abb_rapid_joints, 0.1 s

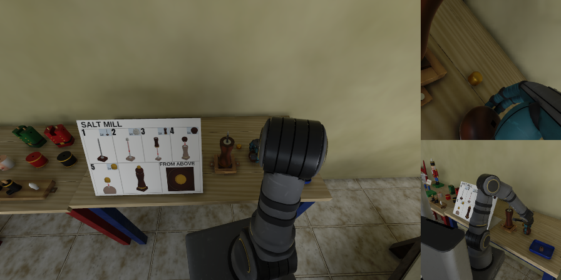R joints 1 15 -33 129 84 24 -102, 426 -163 831, 0 0 -100, 100 -8 0, 52, tips 13 4 105, 20 69 105, 5 69 105. Torso joints 475. Base. Camera 16 140 1446, 65 -16 -74, -23 -97 0
MoveAbsJ [1.3,15.1,-33.2,129.3,83.7,24.0,-101.8], vmax, fine, tool0;
g_MoveTo 52.2;
Set_thumb [13.0,3.9,104.9];
Set_index [20.2,68.9,105.5];
Set_middle [5.1,68.5,105.4];
Set_torso [474.7];
Set_base [0.0,0.0,0.0];

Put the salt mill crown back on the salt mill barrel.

MoveAbsJ [1.3,15.1,-33.1,129.4,83.7,23.9,-101.9], vmax, fine, tool0;
g_MoveTo 51.1;
Set_thumb [13.0,4.7,104.9];
Set_index [20.2,65.1,105.5];
Set_middle [5.1,68.2,105.4];
Set_base [0.1,-0.2,0.0];
